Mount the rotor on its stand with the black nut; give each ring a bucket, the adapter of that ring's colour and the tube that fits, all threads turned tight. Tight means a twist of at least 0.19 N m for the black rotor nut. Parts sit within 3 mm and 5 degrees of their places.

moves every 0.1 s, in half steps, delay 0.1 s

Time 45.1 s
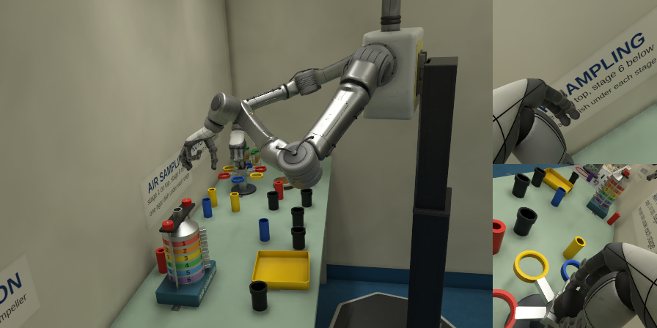C520 R483657701501600501470501405030t515528634i526574635m507574635r489544566e567575727 L453616586500600500598500479072t511493634i526405635m507405635r489457571e531596515

R505498502497580504500t502526492i498487497m500488496r500501497
R504498500498576501500t501521494i498489498m500490497r500501497e539498540
R506498499498574501500t501519495i498490498m500491497r500501497e544526526
R505498497499574503500t501517495m500492497
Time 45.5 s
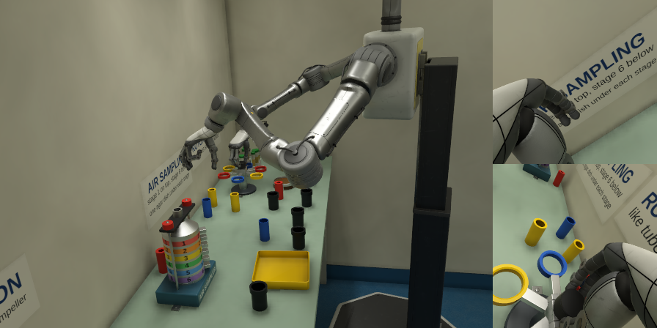C520 R483657701501600501424501435031t515528634i526575636m507574635r489545563e578573742 L453615586500600500598500479072t511493634i526405635m507405635r489457571e531596515

R505500497499582503500t501516496i499492498r500501498
R505498497499594503500t501516496m500493498
R503498498499602503500t501518495i499491497m500492497r500501499
R502498499502606503500t501520495i498490498m500490497
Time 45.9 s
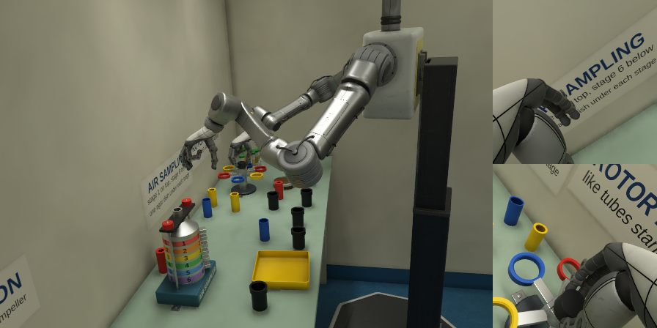C520 R484657701501600499400501491031t515527634i526575636m507575635r489546560e588587741 L453615586500600500598500479072t511493634i526405635m507405635r489457571e531596515

R502498499503608501500t501521494i498489497
R502498499503608501500t502523493i498488497m499489496e467552408
R502498499503606501500t501523493
R503498501503606501500t501523493i498489497e442520397
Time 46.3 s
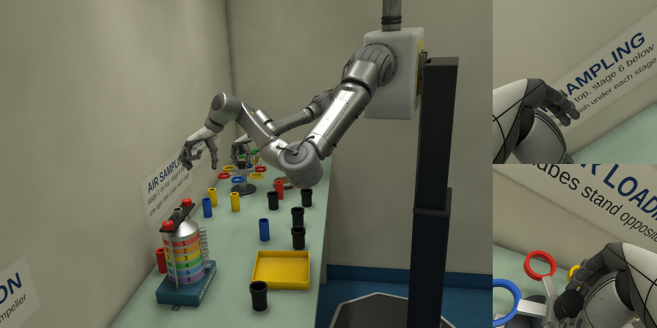C520 R484657701500600499421500561031t515527634i526574635m507574635r489546560e587602726 L453615586500600500598500479072t511493634i526405635m507405635r489457571e531596515

R501498502502606499500t501523494m500491497e433498398
R501498502502606499500t501523494
R502496503502606499500t501524493
R503498501502606499500t501524493e418448388
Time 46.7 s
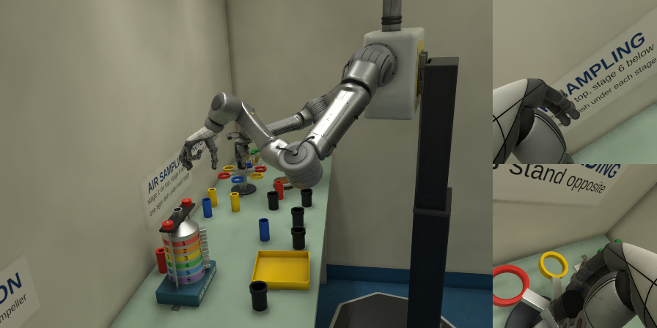C520 R483657701499600499484501599031t515527634i525574635m506573635r489546560e575604706 L453615586500600500598500479072t511493634i526405635m507405635r489457571e531596515

R503498501503584498500t501523493i499490498e428436417
R504496503503544498500t501523494
Rt501523494
Rt501522493
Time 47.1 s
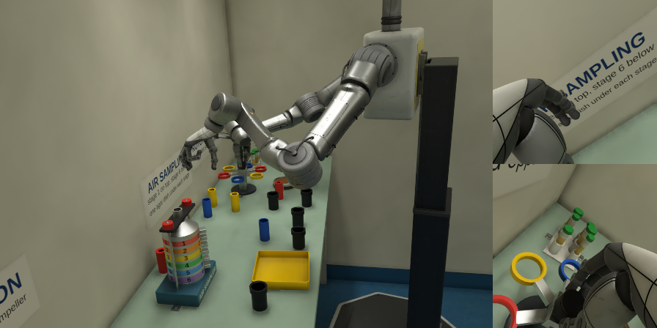C520 R483657700500600500530500595031t515527634i526574635m506573635r489546560e563596690 L453616586500600500598500479072t511493634i526405635m507405635r489457571e531596515

Rt501522494
R505498502500500500500t501522494i499490497
Rt500522494m500492497
Rt500521494
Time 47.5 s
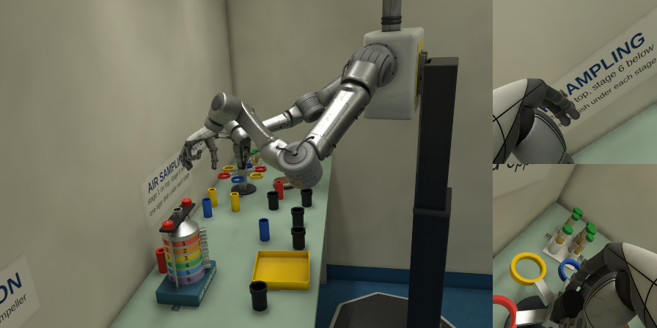C520 R483657700499600500530500595031t515527634i526574635m506573635r489546560e563596690 L453615586500600500598500479072t511493634i526405635m507405635r489457571e531596515

Rt500521494
Rt500521494
Rt500521494
Rt500521494
Rt500521494
Rt500515496i499493498m500494498
Rt500504499i500498499m500498499
Rt500499500i500501500m500501500
hold
Ri500501500m500501500
Rt500500499i500501500m500501500
Rt500498500i500503500m500504500
Rt499496500i500505500m500505500r500499504
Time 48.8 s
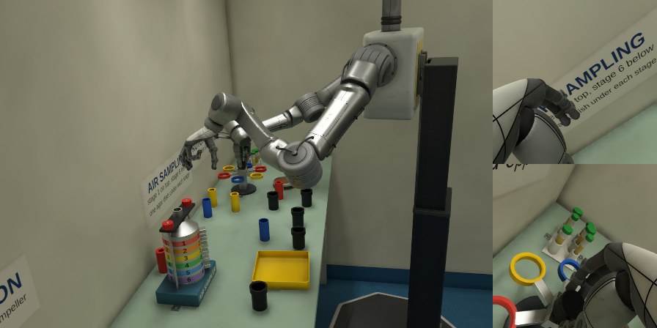C520 R484657701500600500530500595035t514524634i526576635m506575635r489546560e563596690 L453615586500600500598500479072t511493634i526405635m507405635r489457571e531596515

Ri500504500r500499506
Rt500498500r500499507
R503498501500490500500i499500500r500499506
R503496501500454500500r500499505
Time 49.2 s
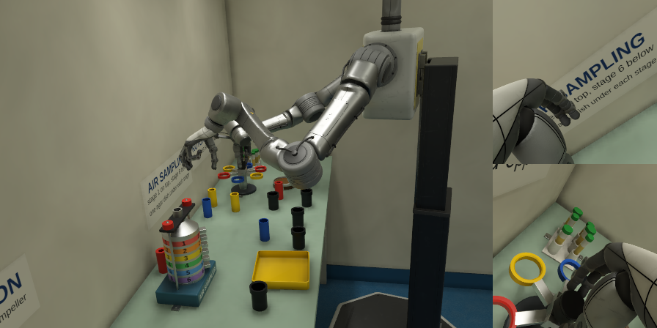C520 R484657701500600500530500595043t514521634i526580635m506580635r489545567e563596690 L453615586500600500598500479072t511493634i526405635m507405635r489457571e531596515

R504498503500418500500r500499503
R505498504500400500500r500499502e563530607
R505498504500396500500t500501500
R505500502498394501500e557496610
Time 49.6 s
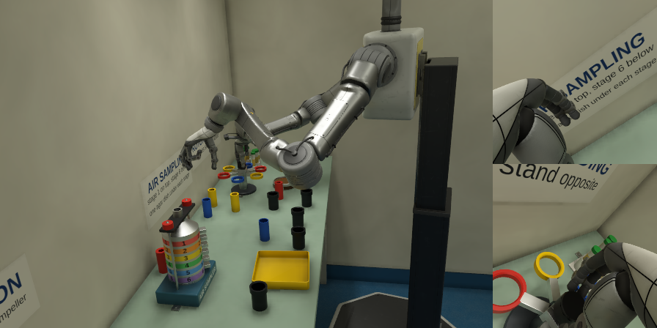C520 R483656701500600501474499597043t514521634i525580635m506580635r489543571e572602704 L453615586500600500598500479072t511493634i526405635m507405635r489457571e531596515

R504500500498394501500
R504498500498394501500e547468600
R503498501498394501500
R504496503497394499500
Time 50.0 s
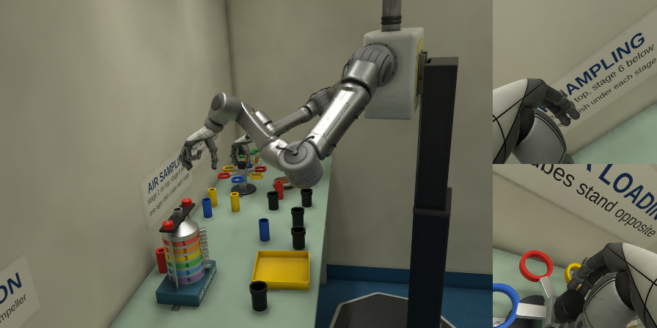C520 R484657701500600501415499553042t514522634i525580635m506580635r489543571e584599726 L453615586500600500598500479072t511493634i526405635m507405635r489457571e531596515

R504496503497396499500e511432572
R503496501497396499500
R503496501496398500500
R501494502497412502500
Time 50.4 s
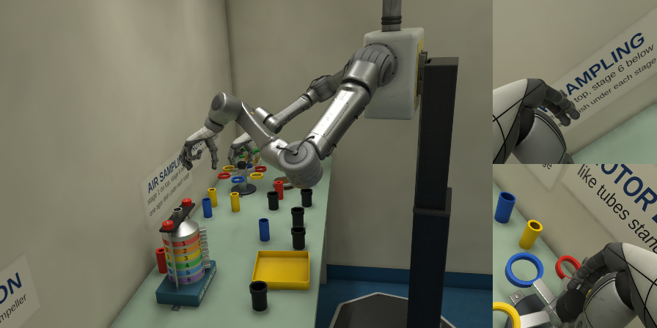C520 R484657700501600501402501481042t514522634i525580635m506580635r489543571e587586741 L453615586500600500598500479072t511493634i526405635m507405635r489457571e531596515

R500494504497428502500
R501494506498436501500
R498492505500438500500e457474472
R499492498499434498500e474534457
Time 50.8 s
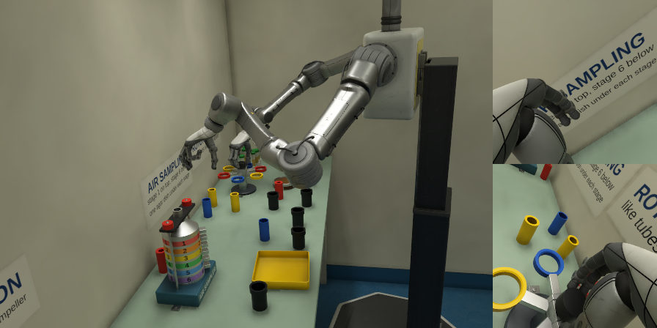C520 R484657701499600501425500434042t514522634i525580635m506580635r489543571e578568743 L453615586500600500598500479072t511493634i526405635m507405635r489457571e531596515

R504496495499430498500e473558444
R506498499499422498500
R503496501499414498500
R503496496499428498500
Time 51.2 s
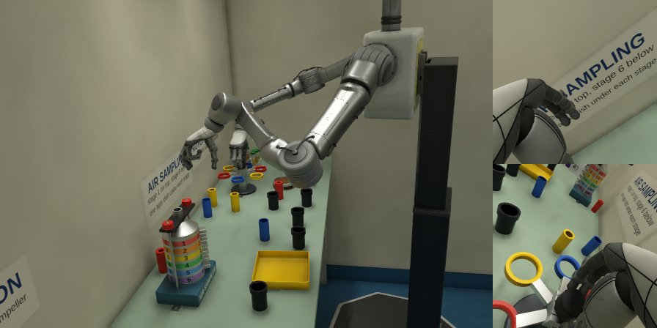C520 R483657701499600501468500405042t514522634i525580635m506580635r489543571e572574734 L453615586500600500598500479072t511493634i526405635m507405635r489457571e531595515

R505496493499462498500
hold
hold
hold
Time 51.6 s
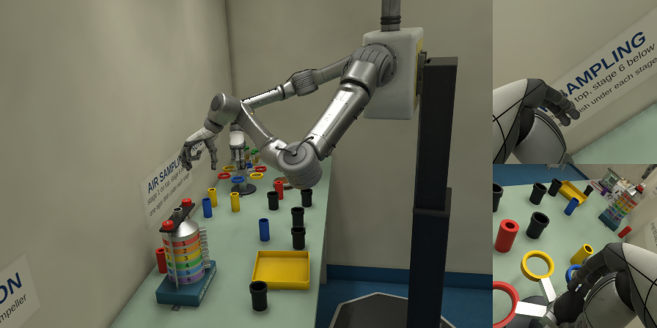C520 R483657700500600500492500400042t514522634i525580635m506580635r489543571e563574722 L453616586500600500598500479072t511493634i526405635m507405635r489457571e531596515

hold
Rt500502500i500499500m500499500
Rt501505500i500496500m500496500
hold
